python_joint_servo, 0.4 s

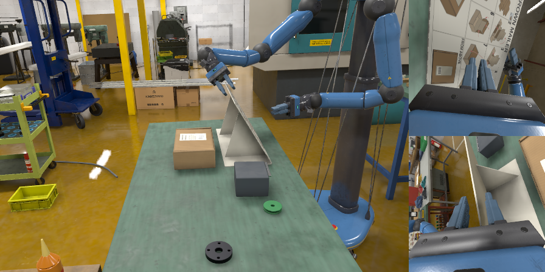R joints -5 50 51 56 -99 144, 666 23 263, -14 81 -57, 74 -30 -61, 34. L joints -49 -22 106 -88 -48 3, 442 50 139, 100 -2 -9, 9 0 100, 9. Torso joints 762. Base. Camera 1251 1264 616, -32 -86 -38, -93 37 -4
right.servo_j([-0.093, 0.865, 0.887, 0.985, -1.733, 2.506])
right.gripper.move(0.034)
left.servo_j([-0.859, -0.378, 1.854, -1.542, -0.837, 0.052])
left.gripper.move(0.009)
torso.move(0.762)
base.move(0.000, 0.000, 0.000)

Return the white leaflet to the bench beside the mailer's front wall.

right.servo_j([-0.035, 0.897, 0.971, 0.974, -1.839, 2.482])
left.servo_j([-0.858, -0.379, 1.854, -1.542, -0.836, 0.052])
